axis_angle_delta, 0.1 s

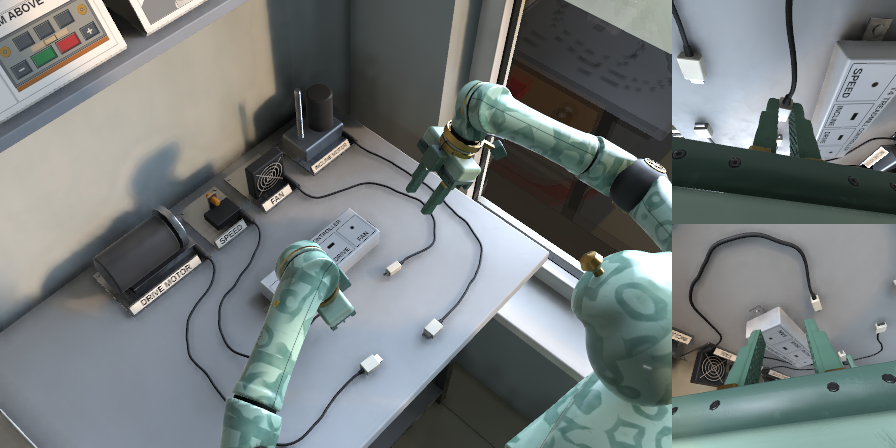R 608 -125 114, 10 46 -88, -98 18 -2, 44. L 545 117 69, 14 -30 -94, 99 -1 15, 13. Base. Camera 25 479 1162, 48 -34 -81, -60 -80 -1

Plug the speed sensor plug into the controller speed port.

right position: 0.0 0.0 0.0
left position: 2.2 0.5 3.6; rotation: 0.66 -0.49 -0.57 17.6; gripper: 0.0
base: 0.0 0.0 0.0
